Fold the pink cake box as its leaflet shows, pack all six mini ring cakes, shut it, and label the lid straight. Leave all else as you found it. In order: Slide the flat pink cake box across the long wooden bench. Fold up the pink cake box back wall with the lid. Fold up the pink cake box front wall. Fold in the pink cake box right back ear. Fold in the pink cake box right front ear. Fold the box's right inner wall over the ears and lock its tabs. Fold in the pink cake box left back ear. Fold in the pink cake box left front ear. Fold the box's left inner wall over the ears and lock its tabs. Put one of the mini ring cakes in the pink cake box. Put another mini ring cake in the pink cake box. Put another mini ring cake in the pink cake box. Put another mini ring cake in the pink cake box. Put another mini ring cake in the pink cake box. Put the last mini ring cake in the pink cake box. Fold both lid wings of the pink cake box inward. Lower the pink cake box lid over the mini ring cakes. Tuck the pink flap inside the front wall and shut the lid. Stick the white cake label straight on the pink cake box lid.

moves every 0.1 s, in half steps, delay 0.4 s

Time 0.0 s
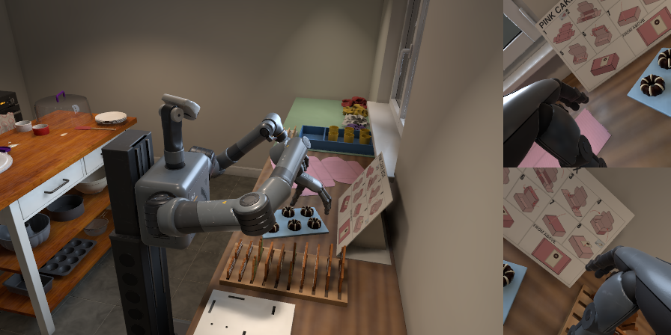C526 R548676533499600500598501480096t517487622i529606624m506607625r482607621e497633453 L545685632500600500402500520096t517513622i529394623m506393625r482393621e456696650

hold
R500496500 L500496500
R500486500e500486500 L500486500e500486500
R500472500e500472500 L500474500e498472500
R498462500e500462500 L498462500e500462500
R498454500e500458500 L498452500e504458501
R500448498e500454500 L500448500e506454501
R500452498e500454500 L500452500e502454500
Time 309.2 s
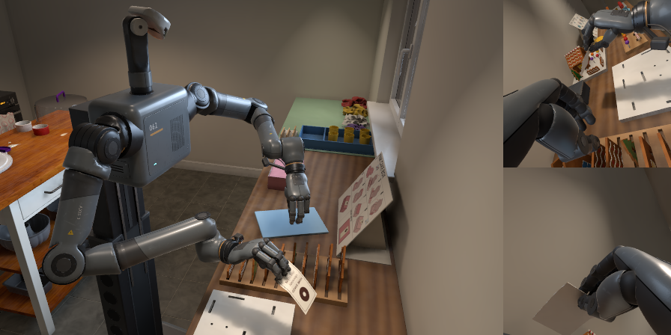C526 R511660437575544450531411467000t517542623i524554625m506556624r487555621e384654432 L529664496502599486487514598016t516469624i525437624m506437625r487460567e500615612

hold
hold
R499498504
hold
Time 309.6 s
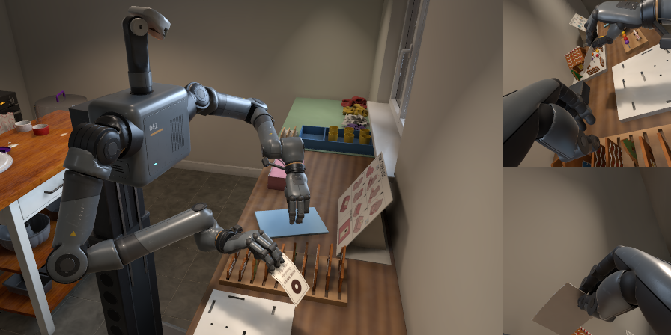C526 R510659438573544448530411467000t517542623i524554625m506556624r487555621e384655433 L529664496502599487487514598016t516469624i525437624m506437625r487460567e500615612

hold
hold
R500500502
hold
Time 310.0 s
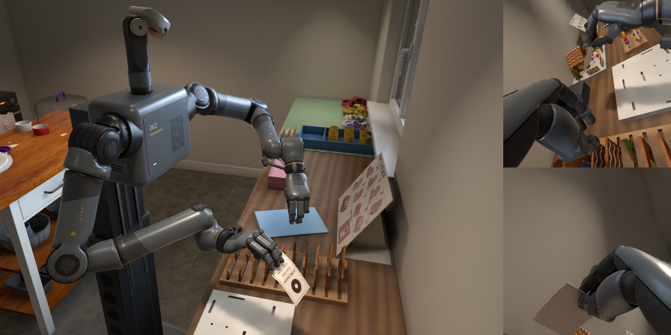C526 R510659439573544448530411467000t517542623i524554625m506556624r487555621e384655433 L529664496502599486487514598016t516469624i525437624m506437625r487460567e500615612

R500500500 B500500502
B500500506
B500500511
Ri499492496r500499500 B500500516
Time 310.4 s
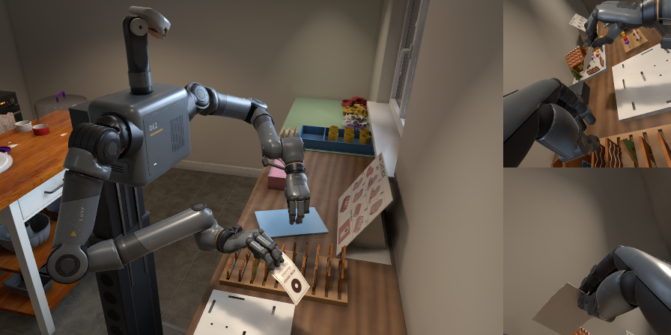C526 R510659439573544448530411467000t517542623i524554625m506556624r487555621e384655433 L529664496502599486487514598016t516469624i525437624m506437625r487460567e500615612

B500500520
B500500523
R502500502 L500500502 B500500526
B500500530
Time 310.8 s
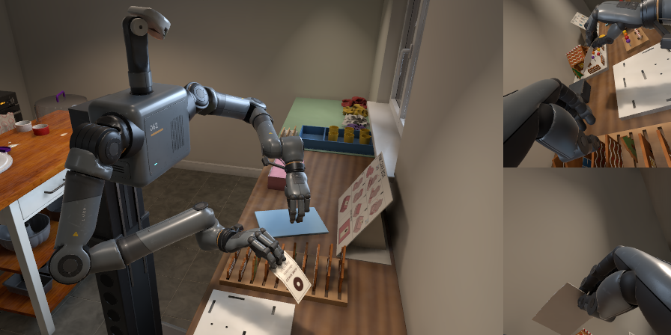C526 R513659442575544450531411468000t517542623i524554624m506556624r487554621e387655432 L530664499502599487484514598016t516469624i525437624m506437625r487460567e498615614

B500500534
B500500537
B500500540
B500500543
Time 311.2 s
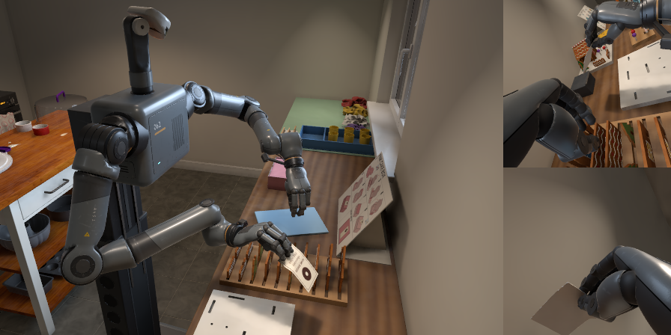C526 R519659451578544456533411470000t517542623i524554624m506556624r487554621e395655431 L532664510503599487477514596016t516469624i525437624m506437625r487460567e491615622

B500500547
B500500551
L500500502 B500500554
R500500502 B500500556
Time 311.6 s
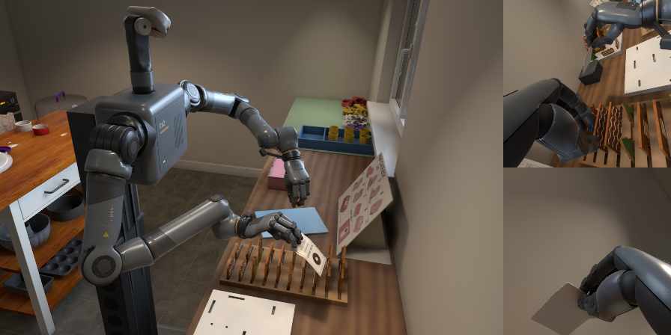C526 R528659466583544466537411474000t517542623i524554624m506556624r487554621e407655431 L533664525505599487465514593016t516469624i525437624m506437625r487460567e479615631

B500500559
B500500563
B500500566
B500500568
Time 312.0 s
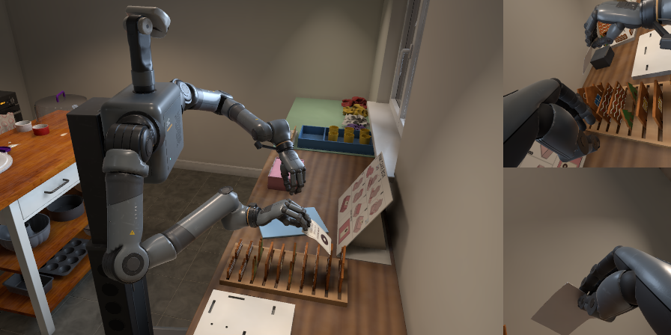C526 R536659487588544480541411481000t517542623i524554624m506556624r487554621e422655433 L532664547507599488450514586016t516469624i525437624m506437625r487460567e461615642

B500500570
B500500573
B500500576
B499500577
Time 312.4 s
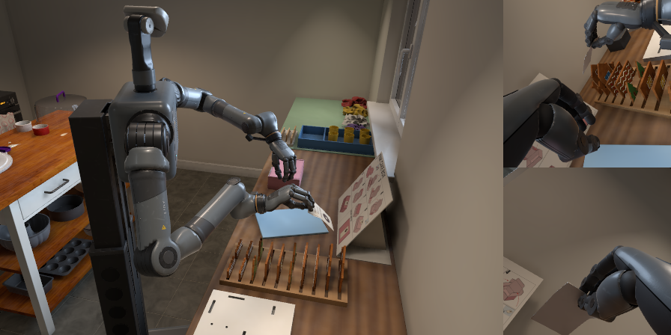C526 R542659514590544498544411489000t517542623i524554624m506556624r487554621e441655439 L526664572509599490435514574016t516469624i525437624m506437625r487460567e437615652

B499500579
R498498502 L498498502 B500500580
B500500582
L500500500 B500500584
